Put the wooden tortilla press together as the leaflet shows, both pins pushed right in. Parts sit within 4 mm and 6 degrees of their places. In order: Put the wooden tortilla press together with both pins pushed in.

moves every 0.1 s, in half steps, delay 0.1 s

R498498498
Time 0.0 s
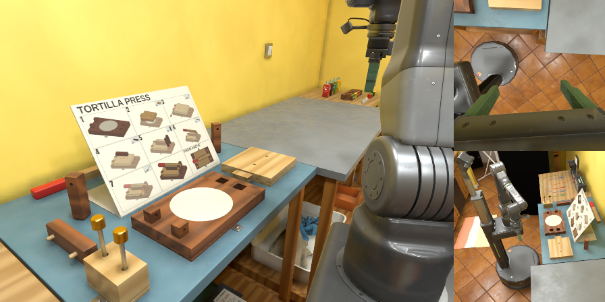C521 R597532450500600500547500588110e570441367

B497496500
B490486500
B480473500
B472462501
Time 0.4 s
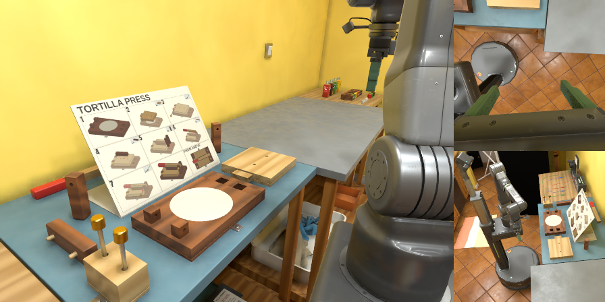C521 R600531451500600500547500588110e572441368

R508502501 B469458501
B470459500
B475467500
B484478500
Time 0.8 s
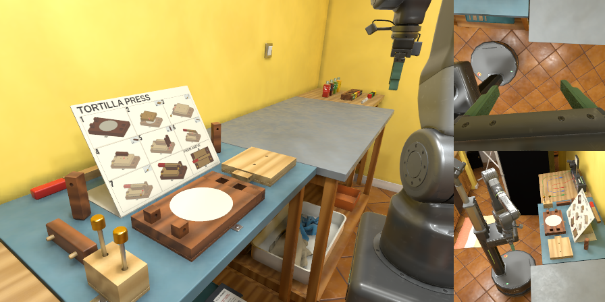C521 R620532461500600500547500588110e591441377

hold
hold
hold
hold
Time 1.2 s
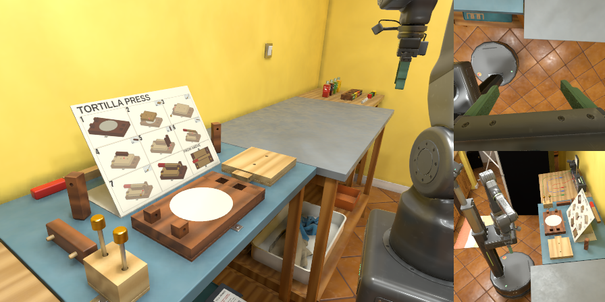C521 R623532462500600500547500588110e597441380

hold
hold
hold
R496500497500502500474
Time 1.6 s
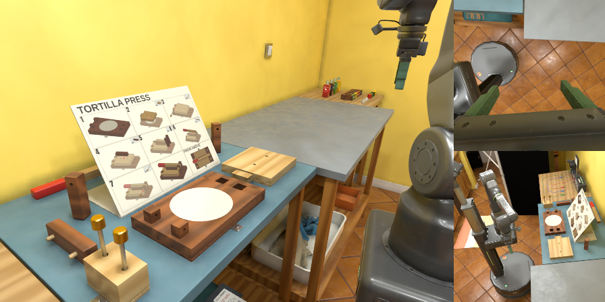C521 R624532463500600500547500588110e597441380

R479508496500508500500
R459518497500516500500
R431532494500528500500
R408544493500538500500
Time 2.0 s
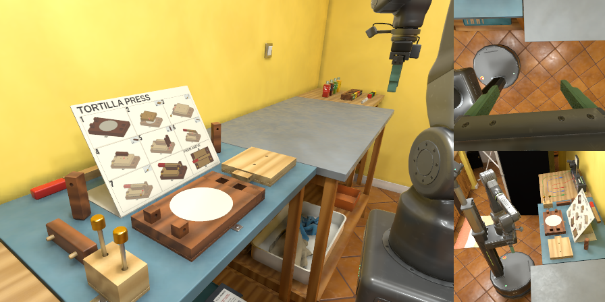C521 R618535463500600500554500584110e596441380

R392552491500544502500
R388556490500546502500
R388556490498548502500
R386558490498548502500
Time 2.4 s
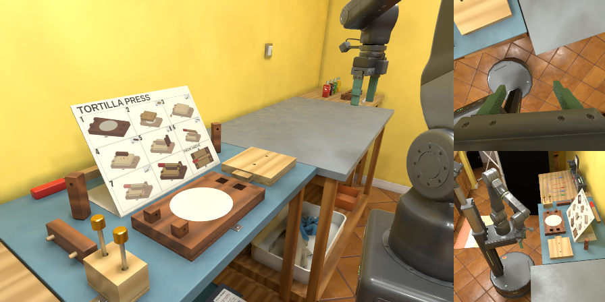C521 R593547461500600499581501559084e589442381

R386558490500548502500
R388558490500548502500
R388558492498548502500
R388558492498548500500
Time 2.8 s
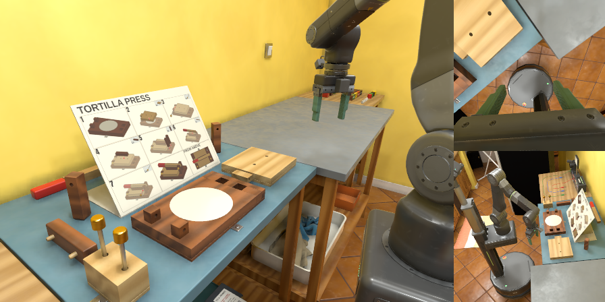C521 R569560459499600499596502527084e580444388

R386558492500548500500
R386558492500548500500
R388556492500550502500
R388556492500550500500
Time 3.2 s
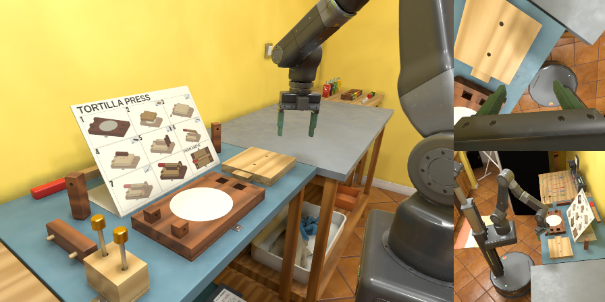C521 R548571457499600499600501496084e571448393

R388554492500550500500
R386554494502550500500
R396554493502548500500
R408554491502542500500
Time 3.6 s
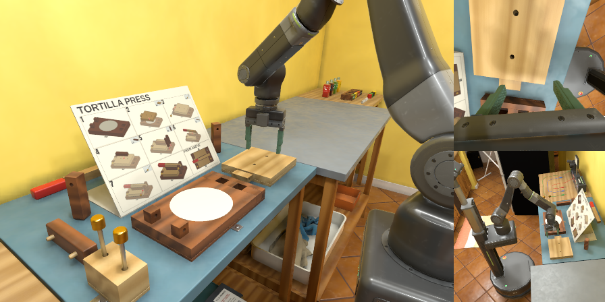C521 R524583456500600499592500460084e555456399

R437546494502530500500
R465534496500518502500
R488518499500508502500
hold
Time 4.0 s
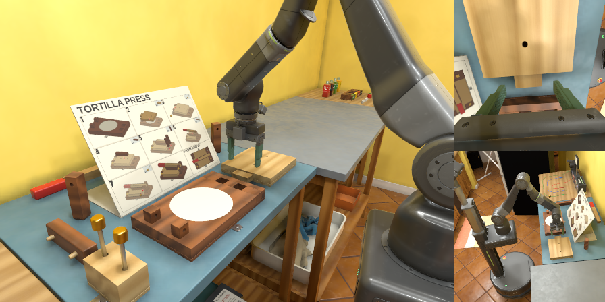C521 R512592455500600500582500443084e544463402

hold
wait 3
R501496496
hold
hold
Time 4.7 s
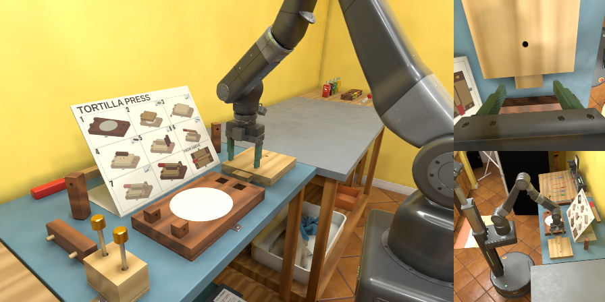C521 R512592455500600500582500443084e543464403

hold
R498518498
R498538498
R498548498
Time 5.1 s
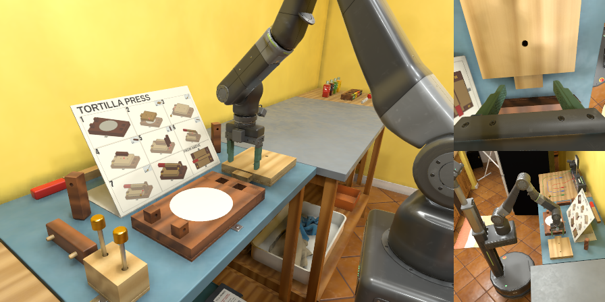C521 R512595455500600500582500443084e542464403

R502546500
R504542500
R502536502
R502522500
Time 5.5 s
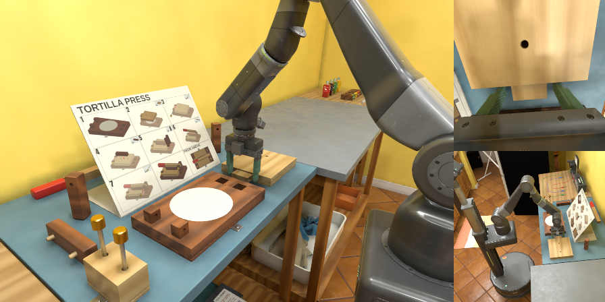C521 R512605455500600500582500443084e538470407

hold
hold
R502498498500500500460
R500500498500500500460
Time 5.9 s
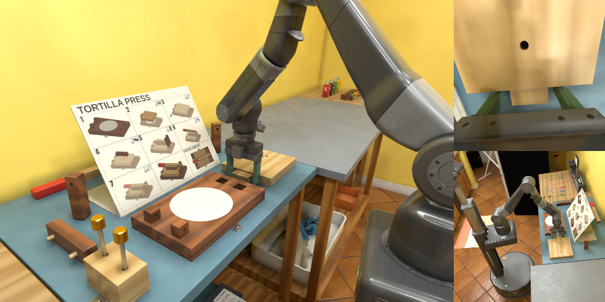C521 R512607455500600500582500443084e537472409

R500500498500500500460
R502498498500500500460
R502498498500500500490
R502498498500500500490
R502498498500500500490
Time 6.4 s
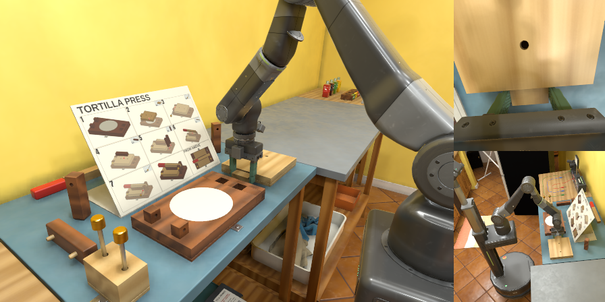C521 R512607455500600500582500443060e537472409

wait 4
R502478502
R504454503
R510422513
R514404518
R522394530
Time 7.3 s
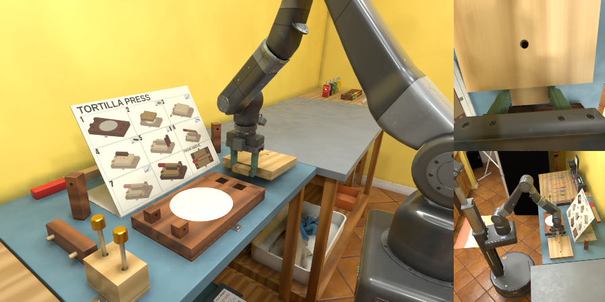C521 R513599456499600499582500443060e541467406

R529390541
R537394552
R541402557
R546412563
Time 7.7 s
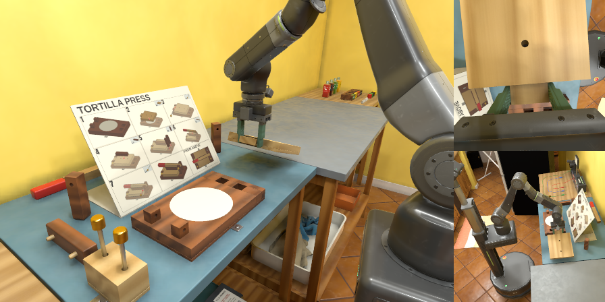C521 R518577465499600498582500443060e552459403

R546418565
R541418557
R531418540
R514432518
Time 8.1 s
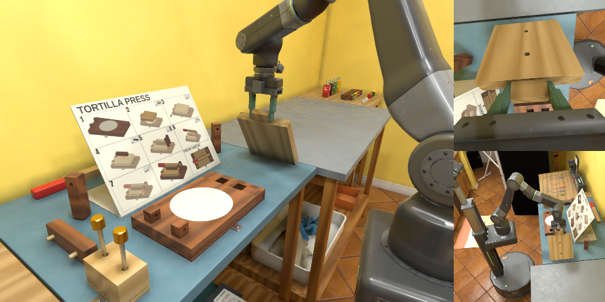C521 R527560478500600498582499443060e560456404

R499452494
R479468460506500499500
R463474432506500497500
R453472411
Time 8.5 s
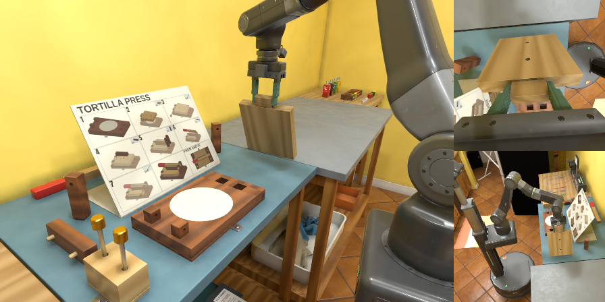C521 R528550478500600500582500443060e562453400

R448470406504500498500
R446470402
R446472402
R445480400500500500500
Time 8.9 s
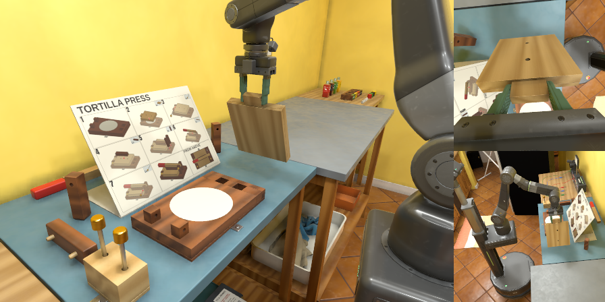C521 R517545458502600502582500443060e562448386

R446490404498500502500
R451500415
R459504432498500502500
R463512442
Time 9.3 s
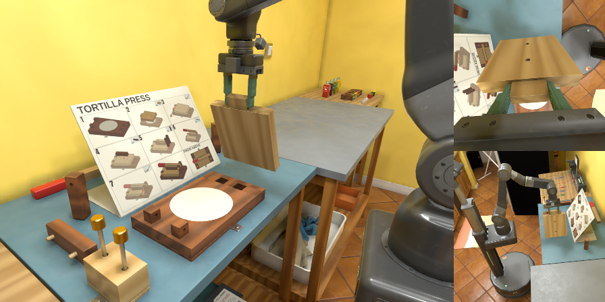C521 R505543439500600501582500443060e562445377

R463516444
R453522431
R444524418
R441534413
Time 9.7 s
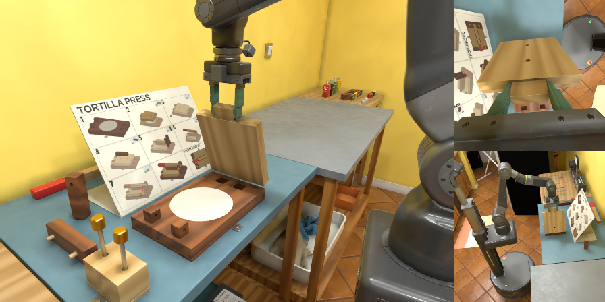C521 R494548423500600500582500442060e558446372

R443544414
R448560418
R451572425
R458582435
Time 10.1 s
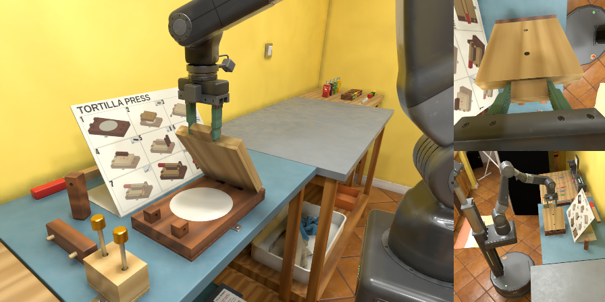C521 R483557408501600501582500443060e551448368

R463590442
R470598451
R475600461
R483588474
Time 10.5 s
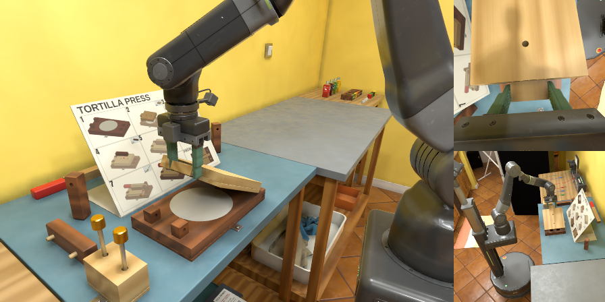C521 R474575394501600501582500443060e537455365

R492572483
R497550490
R500536496
R500528498
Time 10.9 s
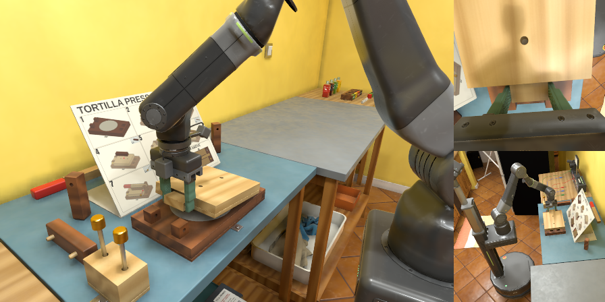C521 R471591390501600501582500443060e526462365

R502526500
R502516500498500500500
hold
hold
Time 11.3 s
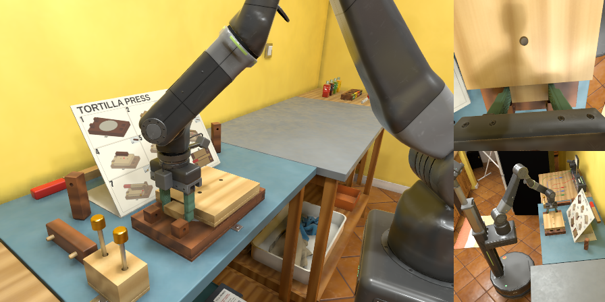C521 R471597389501600501582500442060e523465365

hold
R500498498500500500500
R497500494502500498500
R495500491
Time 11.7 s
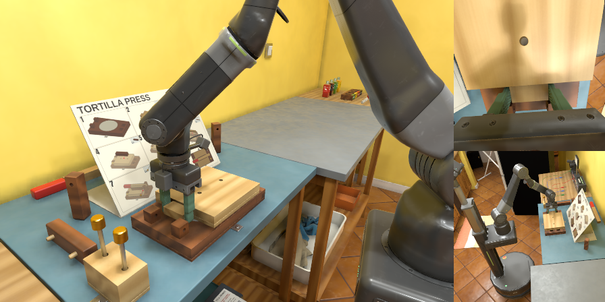C521 R470597389500600501582500442060e523465365

R495498491
R497496494
hold
hold
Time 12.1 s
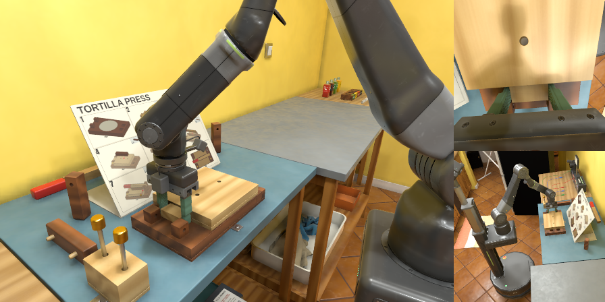C521 R469597388501600501582500442060e522466364

hold
R502500500500500500520
hold
hold
hold
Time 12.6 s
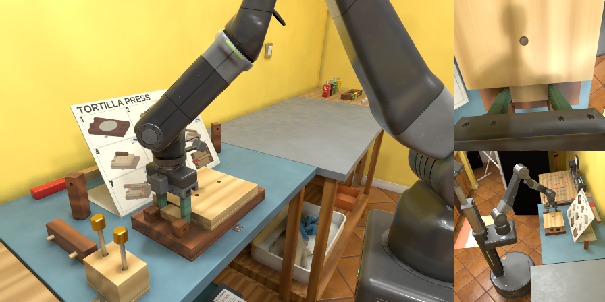C521 R469598388501600502582500442060e521466364

hold
hold
hold
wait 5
R504478501
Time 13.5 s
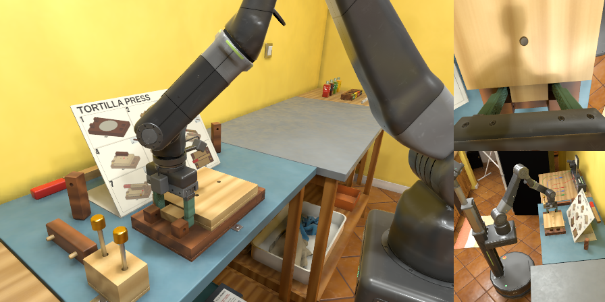C521 R469598388501600501582500442080e521466364

R504456501500500500530
R507438507
R512436517
R529456539
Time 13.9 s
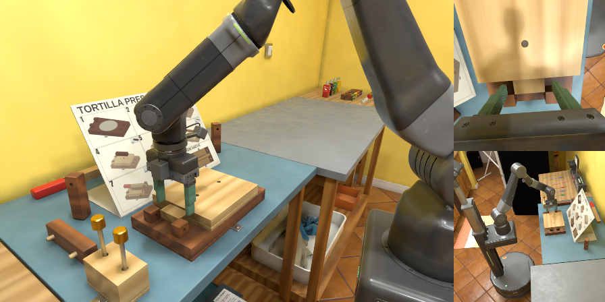C521 R470586389501600501582500442101e528460364

R546480561
R561496583
R570502598498500502500
R575504604
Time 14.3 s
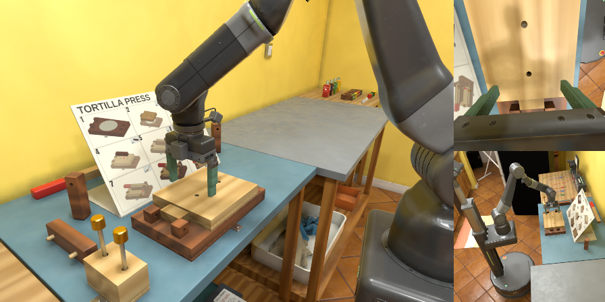C521 R480584403501600501582500442110e533458369

R577504603
R575504602500500500500
R573506600
R563514587500500500500
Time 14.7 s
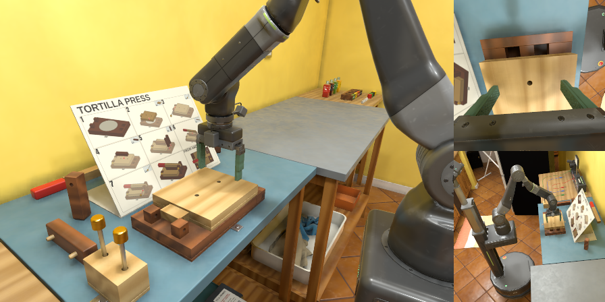C521 R497586428500600500582500442110e540457385

R550526566
R529544539
R512556515
R497546494
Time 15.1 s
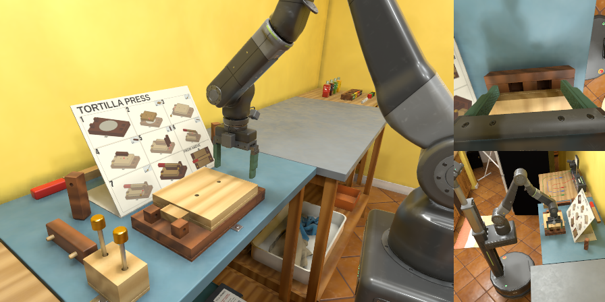C521 R504595438500600499582500442110e539462394

R490526481
R487510477
R487502479
R487498479
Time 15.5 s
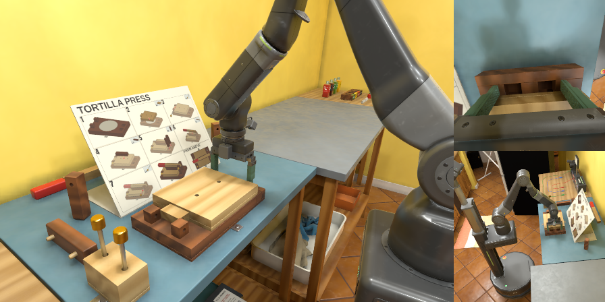C521 R502598435500600500582500442110e536464393

R487498477
R487498477
R487500479
hold
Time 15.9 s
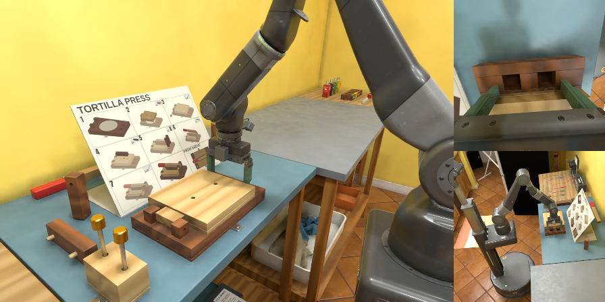C521 R500598431500600500582500442110e534463391

R497500492
hold
hold
R504480503
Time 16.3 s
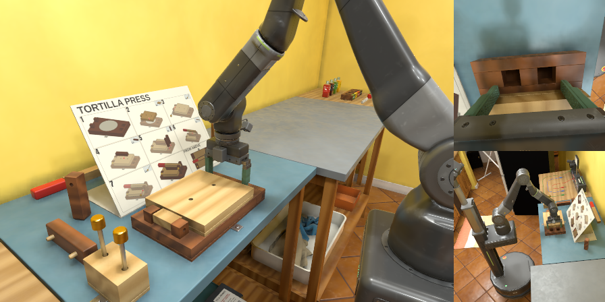C521 R499598430500600500582500442110e534463390

R507462505498500500460
R506450501498500502460
R499448488497500504460
R480454454487500510460
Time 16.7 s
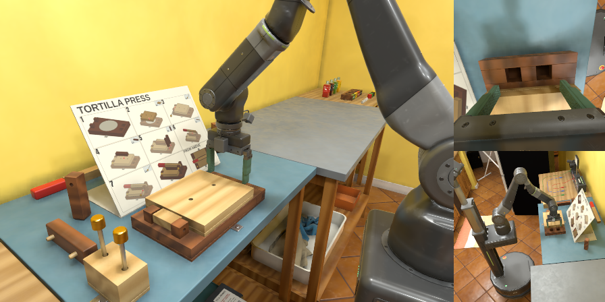C521 R499591430499600499582500442096e538460388

R464466420476500517461
R451472393467500524500
R443474378463498527500
R440472370461498529500
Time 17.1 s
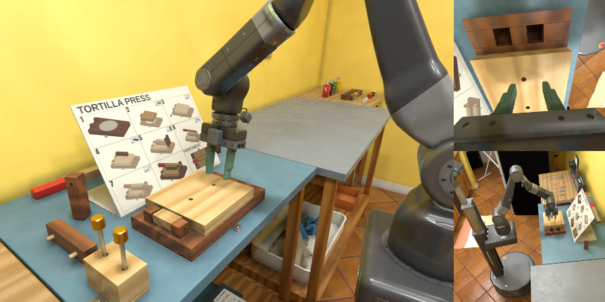C521 R491583412486597481582500442046e543455383

R439470368459500529500
R442466370459500529500
R442464372460500531500
R442462372460500531500
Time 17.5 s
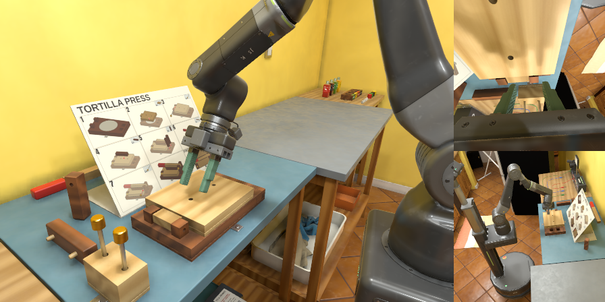C521 R478577385467583455582501443046e543453378

R442460374459498529500
R445466380461498529500
R448474391467500526500
R462488418476500517500
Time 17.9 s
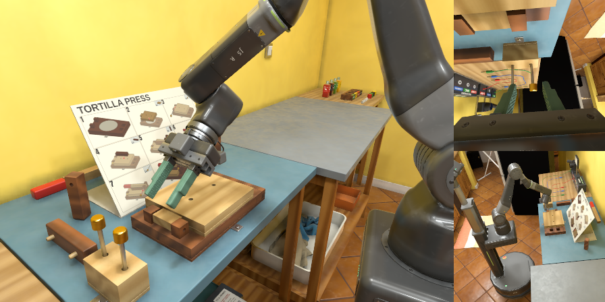C521 R466570359453559435582503443046e540455375

R475500447487500510500
R489504473495500505500
hold
R502498500
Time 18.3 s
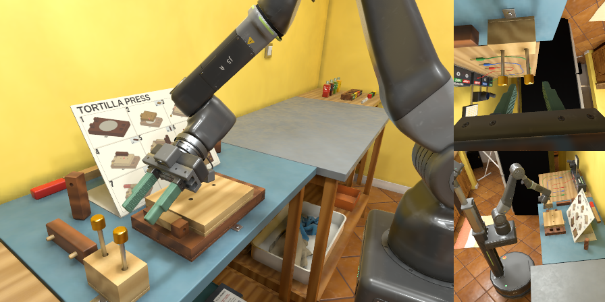C521 R461570349449551431582503442046e535457373

hold
R500500498
R493508489498500500500
R485514478
R480518472
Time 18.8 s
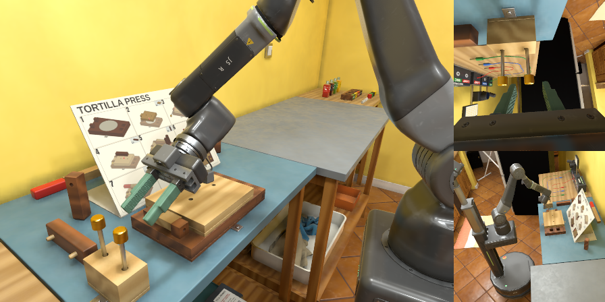C521 R460570349449550430582502442046e534458373

R480518472
R485516474
R487514479
R493508489
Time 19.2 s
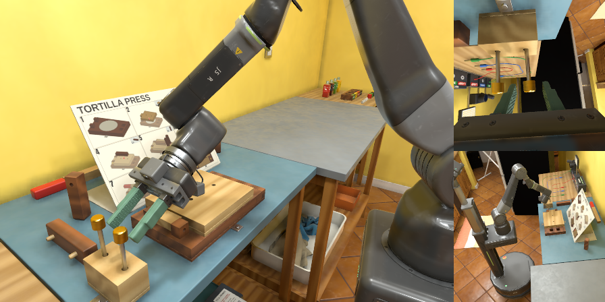C521 R456574343449550430582502442046e529461371

hold
hold
R504498500500500502460
R502498500500500500460
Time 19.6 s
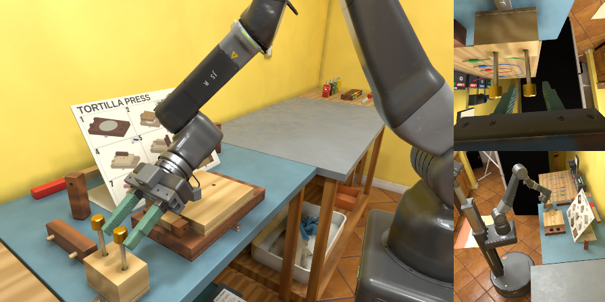C521 R455576341449550430582502442046e527462370

R502498500500500500460
R502498500500500500460
R502498500500500500477
hold
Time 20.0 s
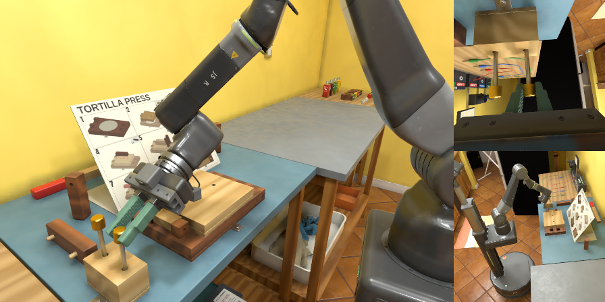C521 R455575341449550430582502442020e527462370

hold
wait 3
R504478501
R504456501
R502436500
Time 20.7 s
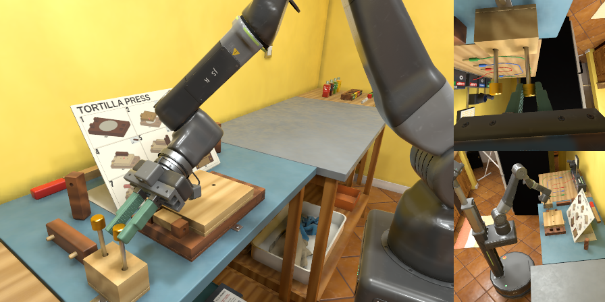C521 R455573341449550430582502442020e528461370

R502430500
R504434501502500502500
R508446501508500501500
R518470500522496501500
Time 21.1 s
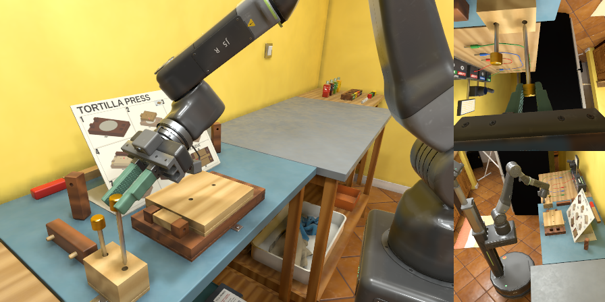C521 R455559342449551431582504442020e538454367

R530494500538492501500
R541514503553488502500
R547524504561484501500
R549530506564478500500
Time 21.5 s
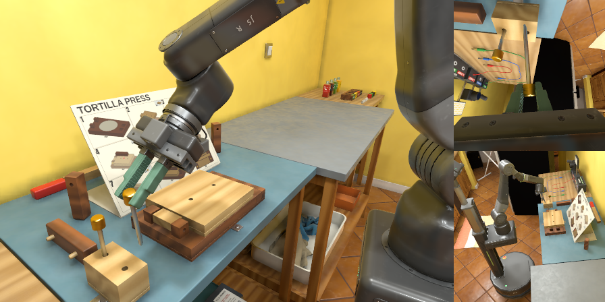C521 R462559342453569446585520452020e549448360

R551532508564476500500
R554534510563472500500
R556536511560470499500
R556538513558466497500
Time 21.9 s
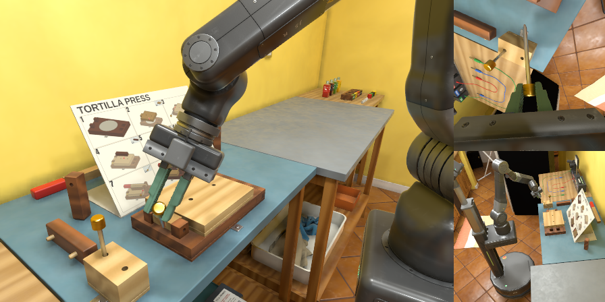C521 R472566344460588474592536482020e557445352

R556538513556464497500
R556538513554462495500
R554538514550460494500
R552540516548458494500
